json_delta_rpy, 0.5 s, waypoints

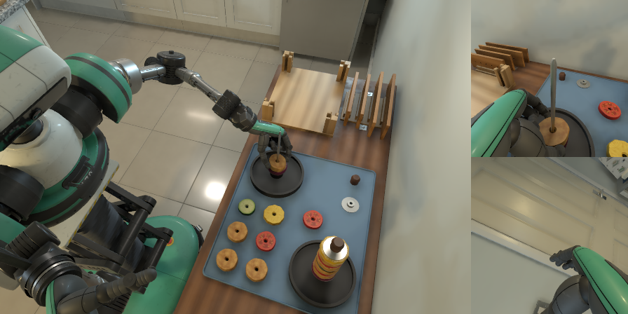R 505 -250 460, 93 32 17, 34 -93 -11, 96, tips 15 -12 123, 21 106 124, 4 106 125, -13 107 122, -28 104 102. L 536 274 78, 35 -45 -82, -78 -63 1, 29, tips 16 -14 125, 15 -73 125, 6 -44 64, -10 -42 58, -22 -41 52. Base. Camera 641 -253 855, -24 53 -82, 94 34 -6

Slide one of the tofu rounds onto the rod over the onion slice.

{"right": {"position": {"x": -0.2, "y": -0.1, "z": 0.0}}, "left": {"position": {"x": -5.2, "y": 7.1, "z": 2.4}, "rotation": {"roll": 0.1, "pitch": 0.0, "yaw": 0.1}, "grip": 0.28, "thumb": {"thumb_x": 0.0, "thumb_y": -0.5, "thumb_z": 0.0}, "index": {"index_x": 0.1, "index_y": 0.5, "index_z": 0.0}, "middle": {"middle_x": 0.0, "middle_y": -0.1, "middle_z": 0.0}, "ring": {"ring_x": -0.1, "ring_y": -0.1, "ring_z": -0.2}, "little": {"little_x": 0.3, "little_y": 0.4, "little_z": 0.4}}, "base": {"forward": 0.1, "left": 0.0, "turn_left": 0.0}}
